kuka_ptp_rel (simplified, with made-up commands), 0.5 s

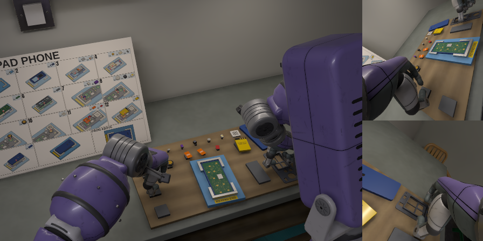R joints 161 25 -120 113 108 -103 170, 453 -150 18, 0 0 -100, -7 -100 0, 23, tips 16 20 107, 16 74 108, 6 44 74, -10 40 66. L joints 143 70 -93 121 95 -60 9, 493 188 44, 0 0 -100, -72 69 0, 3, tips 17 -33 106, 19 -60 108, 7 -44 74, -10 -40 66. Torso joints 239. Base. Camera -103 397 761, 71 -32 -63, -41 -91 0

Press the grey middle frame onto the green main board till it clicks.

R: PTP_REL {A1 -1.23, A2 -0.38, A3 -0.50, A4 0.13, A5 -0.93, A6 0.89, A7 0.81}
R: GRIP(23.6)
L: GRIP(2.9)
